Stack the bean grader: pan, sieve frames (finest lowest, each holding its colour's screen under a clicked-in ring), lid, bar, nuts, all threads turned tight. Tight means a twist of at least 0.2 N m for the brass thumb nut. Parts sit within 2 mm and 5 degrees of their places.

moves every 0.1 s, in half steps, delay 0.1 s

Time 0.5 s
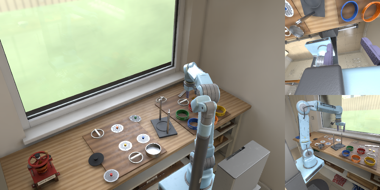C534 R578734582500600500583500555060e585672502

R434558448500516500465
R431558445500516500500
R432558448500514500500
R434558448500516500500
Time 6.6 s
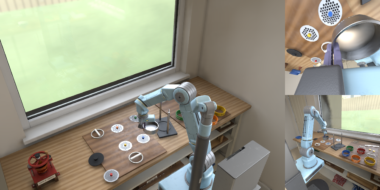C534 R504773556501600500600499506003e559679514

R490414547
R490414547
R488418545
R490426541
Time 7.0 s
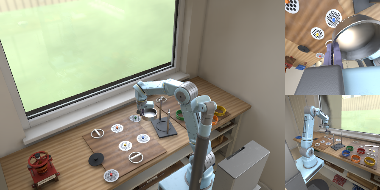C534 R501754566501600500600499506003e561679515

R493446529
R497468518
R500486508
R499496502
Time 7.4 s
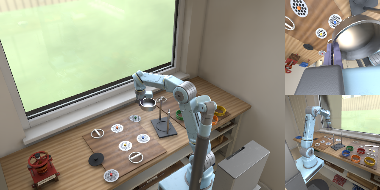C534 R500741573501600500600499506003e559680518

hold
hold
R500500500 B500499500
B500492500
B500479500
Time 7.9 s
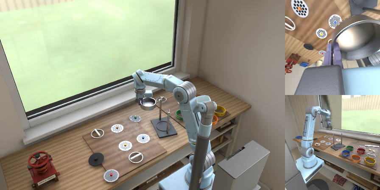C534 R500741574501600500600499506003e559680518

B500463500
B500452500
B501446499
B501446499
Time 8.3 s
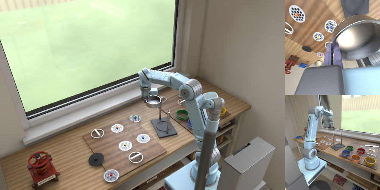C534 R511741581501600500600499506003e571680526

B500451500
B500460500
B500474500
B500489500
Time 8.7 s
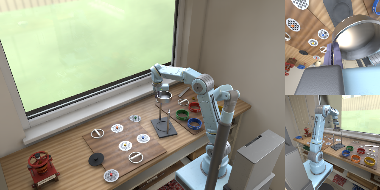C534 R529741594500600500600500506003e588680539

hold
hold
hold
hold
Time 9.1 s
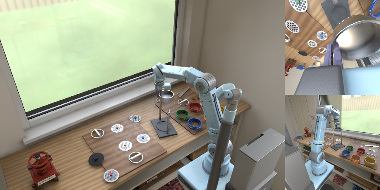C534 R531741596501600500600499506003e590680540

hold
R498510499
R499522498499500502500
R497524497
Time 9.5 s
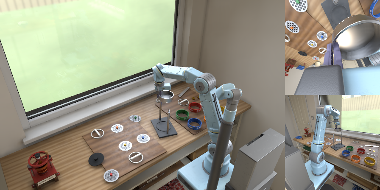C534 R531742596500600500600500506003e590681540

R499518498
R498510499
R500504500
hold
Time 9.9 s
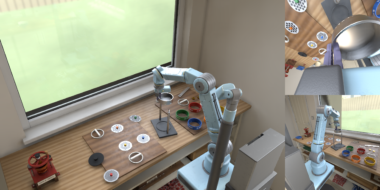C534 R531746596500600500600500506003e590681541

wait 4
R500518500
R500542500
R498570501
R498590501501502498500
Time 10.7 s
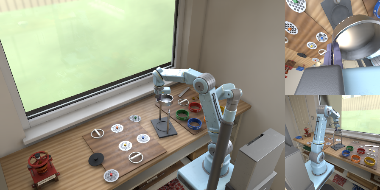C534 R530750596500600500600500506003e589681541

R498600501
R498600501
R498600501
R498598501500502500500
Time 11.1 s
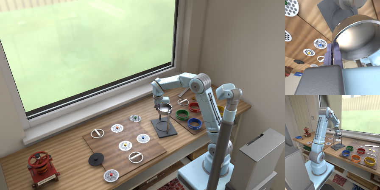C534 R530771596500600500600500505003e584685546

R499592502
R499584502
R499560502
R500538500
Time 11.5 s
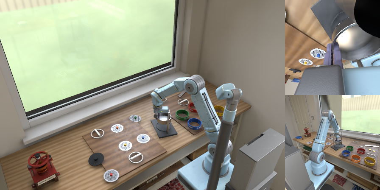C534 R529792596500600500600500504003e578691553

R501516498
hold
R500498500
hold
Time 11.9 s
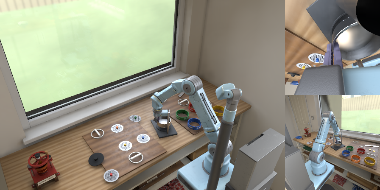C534 R529797596500600500600500504003e576693555

hold
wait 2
R501510498
R501522498
R501530498
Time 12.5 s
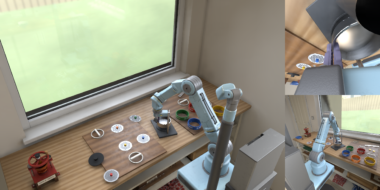C534 R529799596500600500600500504003e576693555

R500528500
R498520499
R498514499
R500508500
